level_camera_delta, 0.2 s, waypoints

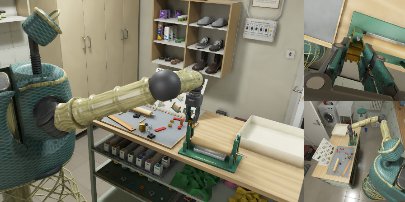R 248 711 1348, -1 100 1, 86 1 -51, 29. Base. Camera 908, 2 41 91, 100 -4 0

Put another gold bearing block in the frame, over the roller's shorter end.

R499515500500500500490 B500500500
